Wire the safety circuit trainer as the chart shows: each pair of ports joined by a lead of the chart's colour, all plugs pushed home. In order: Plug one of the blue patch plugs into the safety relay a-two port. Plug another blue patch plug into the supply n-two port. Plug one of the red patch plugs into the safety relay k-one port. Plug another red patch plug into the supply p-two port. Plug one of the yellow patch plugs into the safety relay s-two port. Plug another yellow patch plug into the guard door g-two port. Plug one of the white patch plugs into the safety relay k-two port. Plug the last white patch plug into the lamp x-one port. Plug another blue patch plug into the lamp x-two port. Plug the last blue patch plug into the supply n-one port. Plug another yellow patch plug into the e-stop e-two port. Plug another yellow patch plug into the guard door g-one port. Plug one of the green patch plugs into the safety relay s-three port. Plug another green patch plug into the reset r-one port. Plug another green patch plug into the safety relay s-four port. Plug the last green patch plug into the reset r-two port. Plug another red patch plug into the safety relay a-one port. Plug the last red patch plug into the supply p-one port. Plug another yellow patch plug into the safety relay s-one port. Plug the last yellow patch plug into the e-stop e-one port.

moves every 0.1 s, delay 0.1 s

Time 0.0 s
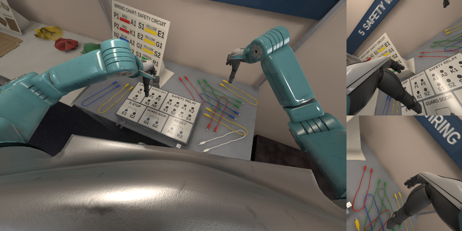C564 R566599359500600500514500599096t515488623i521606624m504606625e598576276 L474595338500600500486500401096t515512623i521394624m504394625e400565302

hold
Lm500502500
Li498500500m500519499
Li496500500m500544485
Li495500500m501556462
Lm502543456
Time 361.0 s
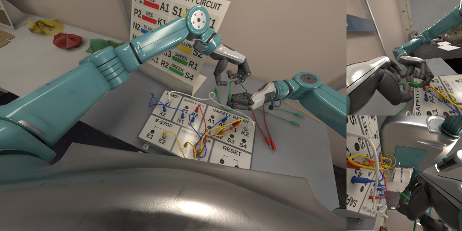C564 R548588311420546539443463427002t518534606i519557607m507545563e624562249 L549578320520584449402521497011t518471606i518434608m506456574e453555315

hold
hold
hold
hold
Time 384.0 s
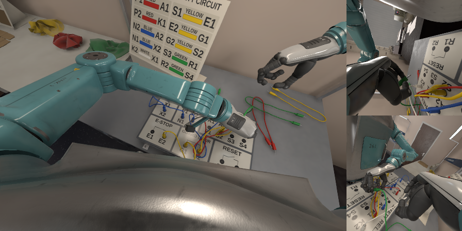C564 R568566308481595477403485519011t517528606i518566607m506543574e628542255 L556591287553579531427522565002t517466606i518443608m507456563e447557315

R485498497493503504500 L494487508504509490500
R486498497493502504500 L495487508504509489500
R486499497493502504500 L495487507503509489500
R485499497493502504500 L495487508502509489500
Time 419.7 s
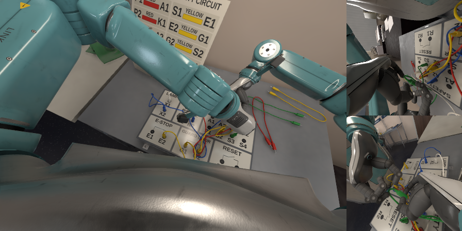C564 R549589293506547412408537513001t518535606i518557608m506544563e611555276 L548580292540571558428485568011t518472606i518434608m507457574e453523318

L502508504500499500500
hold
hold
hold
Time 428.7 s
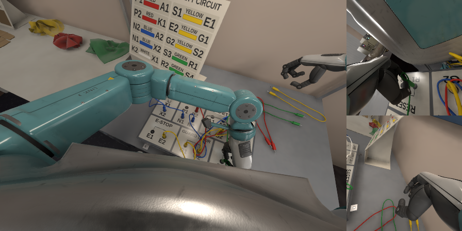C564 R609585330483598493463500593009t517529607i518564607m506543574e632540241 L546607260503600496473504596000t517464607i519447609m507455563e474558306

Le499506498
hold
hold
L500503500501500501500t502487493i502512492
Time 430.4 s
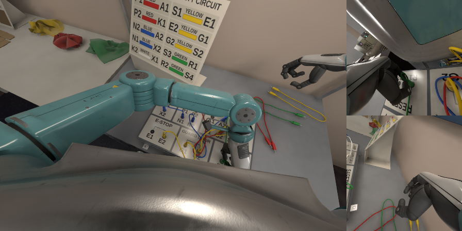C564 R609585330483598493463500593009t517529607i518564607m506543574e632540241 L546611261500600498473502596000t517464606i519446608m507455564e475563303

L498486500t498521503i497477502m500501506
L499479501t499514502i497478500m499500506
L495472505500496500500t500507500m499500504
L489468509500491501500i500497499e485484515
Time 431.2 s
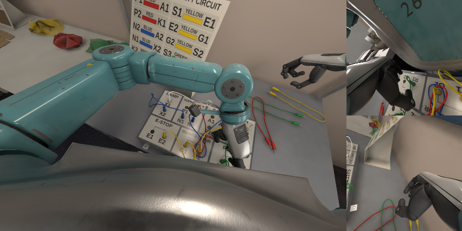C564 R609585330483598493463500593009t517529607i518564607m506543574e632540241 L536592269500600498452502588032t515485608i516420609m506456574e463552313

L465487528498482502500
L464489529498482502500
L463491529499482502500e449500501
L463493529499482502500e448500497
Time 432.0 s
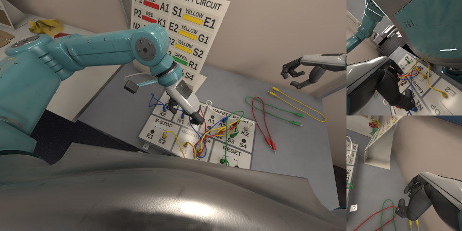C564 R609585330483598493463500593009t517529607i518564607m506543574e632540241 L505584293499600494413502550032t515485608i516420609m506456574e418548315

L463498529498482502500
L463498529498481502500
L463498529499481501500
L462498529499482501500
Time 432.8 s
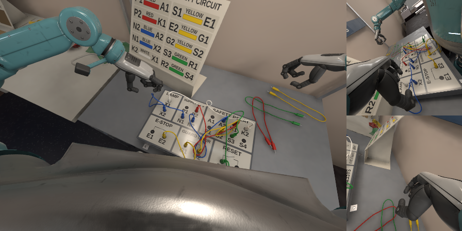C564 R609585330483598493463500593009t517529607i518564607m506543574e632540241 L472582318501599490400501497032t515485608i516420609m506456574e385543296

L462501529498482500500
L462501529499481500500
L462501529499481501500
L462501529499482501500
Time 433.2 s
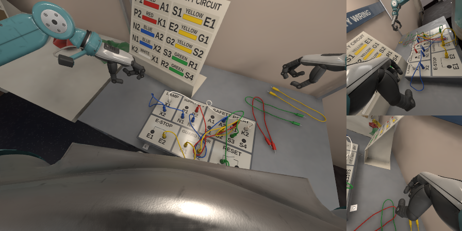C564 R609585330483598493463500593009t517529607i518564607m506543574e632540241 L456582330505599488405501470032t515485608i516420609m506456574e377541286

L463501529499482500500
L463502528499481499500
L462502528499481500500
L462503529499482500500
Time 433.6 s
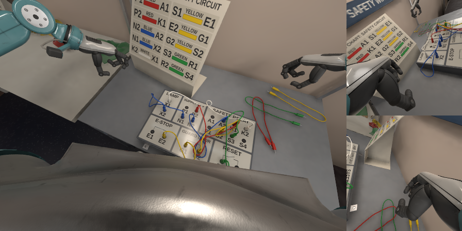C564 R609585330483598493463500593009t517529607i518564607m506543574e632540241 L440583343509599487416501445032t515485608i516420609m506456574e373539280

L462503529499482500500
L464503527499482499500
L472502521500486499500
L481501514500491500500
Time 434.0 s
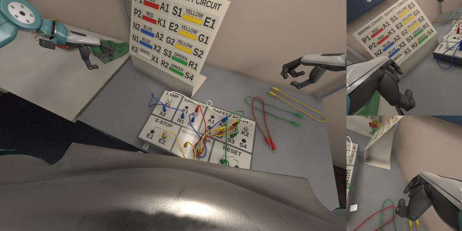C564 R609585330483598493463500593009t517529607i518564607m506543574e632540241 L425584354514598488433500425032t515485608i516420609m506456574e372539278

L490501507500495501500
L497501503e500496501
hold
hold
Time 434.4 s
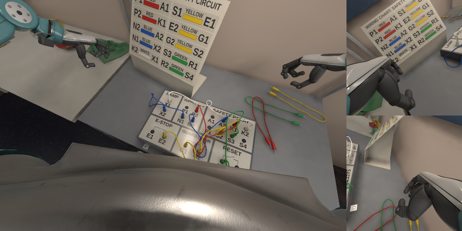C564 R609585330483598493463500593009t517529607i518564607m506543574e632540241 L421584357514598489438500421032t515485608i516420609m506456574e372538278

L500500500
hold
B500499500
B497493505
B491483514
B484470523
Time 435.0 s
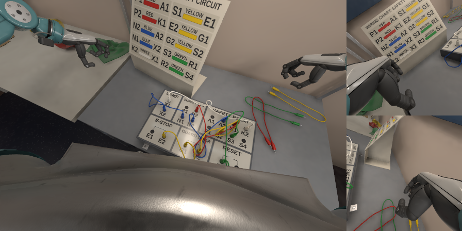C564 R609584330483598493463500593009t517529607i518564607m506543574e633540240 L421585357514598489438500421032t515485608i516420609m506456574e373538278

B479460530
B476452536
B474448540
B473447541
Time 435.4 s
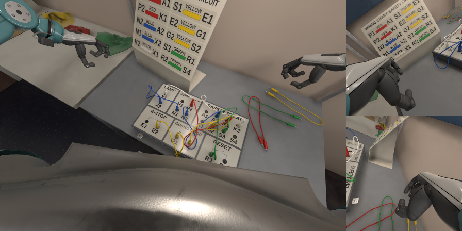C564 R609584330483598493463500593009t517529607i518564607m506543574e632540241 L421584357514598489438500421032t515485608i516420609m506456574e372538278

B474449539
B477454534
B481463528
B487474521
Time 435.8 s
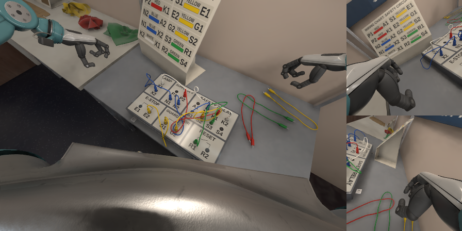C564 R609585330483598493463500593009t517529607i518564607m506543574e632540241 L421584357514599490438500421032t515485608i516420609m506456574e372538279

B493486512
hold
hold
hold
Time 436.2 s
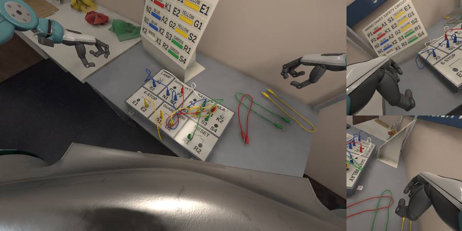C564 R609585330483598493463500593009t517529607i518564607m506543574e632540241 L421584357513599490438500421032t515485608i516420609m506456574e372538279

hold
hold
hold
hold
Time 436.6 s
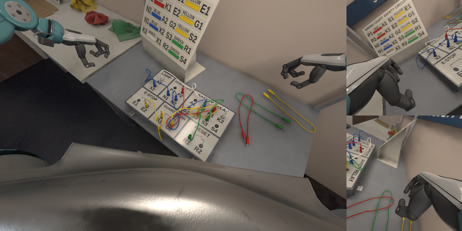C564 R609585330483598493463500593009t517529607i518564607m506543574e632540241 L421584357513599489438500421032t515485608i516420609m506456574e372538278

R505503509500503500500
R511507517500506499500
R519514516501511498500
R525521508501516497500
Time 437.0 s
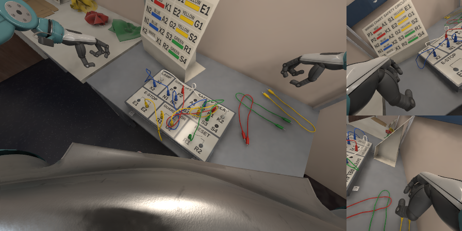C564 R611586334483598494467500594009t517529607i518564607m506543574e632541244 L421584357513599489438500421032t515485608i516420609m506456574e372538278

R528525498501518497500
R528525493501519497500
R527524489501519496500
R526524486500519496500
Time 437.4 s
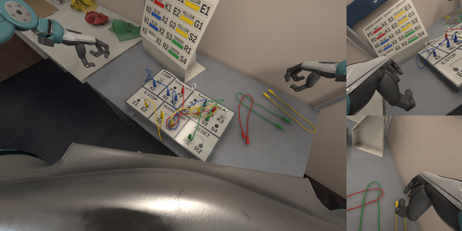C564 R623596334486599499491500600009t517529607i518564607m506543574e632542240 L421584357514598489438500421032t515485608i516420609m506456574e372538278

R525524483500518497500
R523525481500518497500
R522524479499518497500
R521523478499518497500
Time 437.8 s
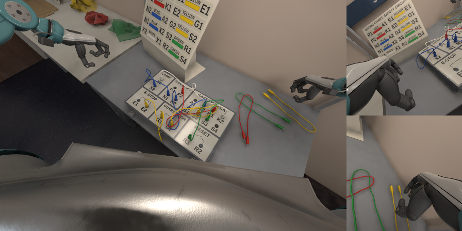C564 R634606328491600502519500598009t517529607i518564607m506543574e633541233 L421584357514598489438500421032t515485608i516420609m506456574e372538278

R520522476499519497500
R517523474499519497500
R514521471499519497500
R510519471498518497500
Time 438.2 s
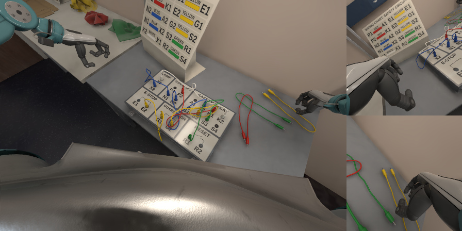C564 R642615319496600502541500591009t517529607i518564607m506543574e634539227 L421584357514598489438500421032t515485608i516420609m506456574e372538278

R506513476498514498500
R502508483499510498500
R500504490
R500501496500502500500
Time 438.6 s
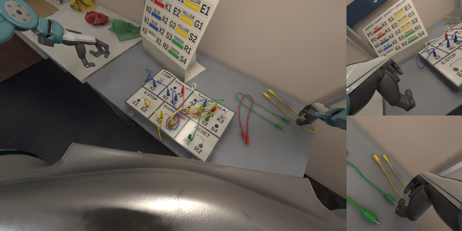C564 R645622307500600500562500578009t517529607i518564607m506543574e634538224 L421584357514598489438500421032t515485608i516420609m506456574e372538278

hold
hold
hold
R496509503499499500500
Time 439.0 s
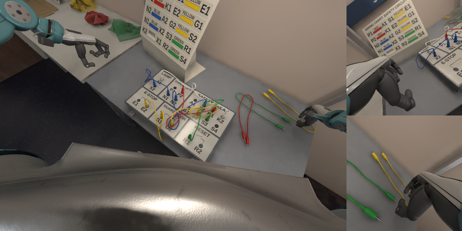C564 R645622306500600500564500577009t517529607i518564607m506543574e634537223 L421584357514598489438500421032t515485608i516420609m506456574e372538278

R492517506
R492521506500499500500
R496520504
R498515502
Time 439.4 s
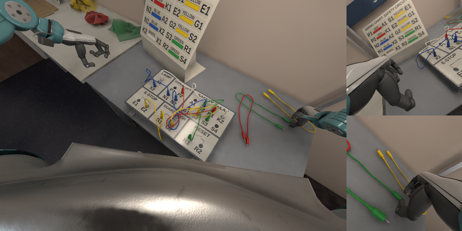C564 R643629308500600500563500578009t517529607i518564607m506543574e633541226 L421584357514598489438500421032t515485608i516420609m506456574e372538278

R499510500
R500505500
R500502500
hold
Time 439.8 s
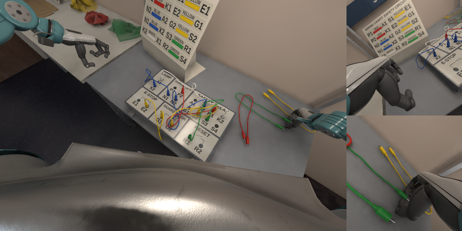C564 R643633308500600500563500578009t517529607i518564607m506543574e633544228 L421584357514598489438500421032t515485608i516420609m506456574e372538278

hold
Rt500505500i500496501
hold
Ri500495500
Ri500495500
Rt500502500i500495500
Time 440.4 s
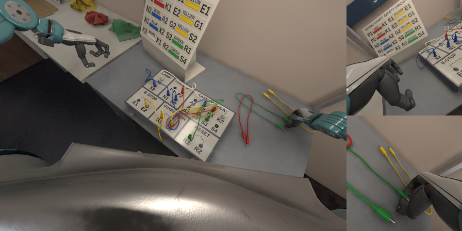C564 R643633308500600500563500578003t517534607i518560608m506543574e633544228 L421584357514598489438500421032t515485608i516420609m506456574e372538278

Rt500498499i500499499
R500501500t501502498i501497498m500500498
Rt501505496i501495496m500500497
Rm500500497
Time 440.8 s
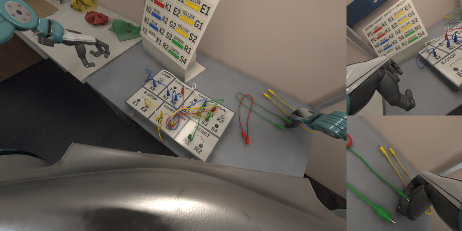C564 R643633308500600500563500578002t518533606i519558607m506543573e633544228 L421584357514598489438500421032t515485608i516420609m506456574e372538278

Rt501507497i501494498m500500497
Rm500500497
Rm500500497
R500497500m500500497
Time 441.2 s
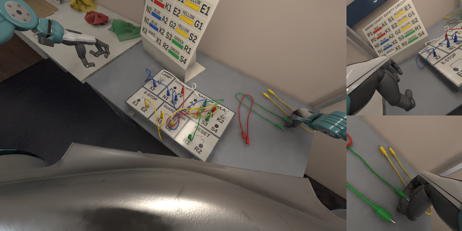C564 R643633308500600500563500578001t518534606i519557607m507544569e633544228 L421584357514598489438500421032t515485608i516420609m506456574e372538278

R500492500i501494497m500500497
R500483501499500501500
R499474501m500500497
R499469503496500503500
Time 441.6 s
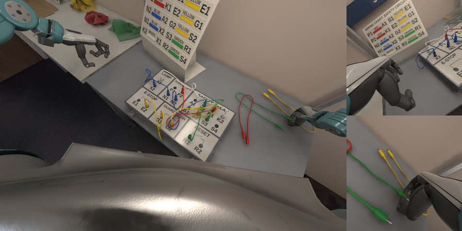C564 R642628308499600499563501578001t518534606i519557607m507544566e633542227 L421584357514598489438500421032t515485608i516420609m506456574e372538278

R497467505490500507500
R496470507486500511500m500501498
R494475508485500513500
R493476510485500513500
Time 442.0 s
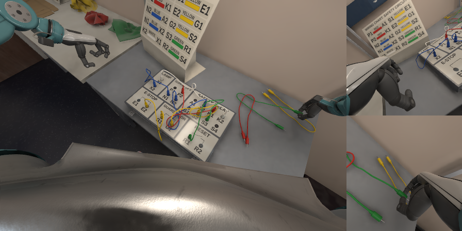C564 R641615310488598485562519576001t518535606i519557607m507544563e634539228 L421584357514598489438500421032t515485608i516420609m506456574e372538278

R491472512485500512500e497504530
R487465516487500511500e495503533
R484458521490500509500e493502535
R482457522495501508500e493499531
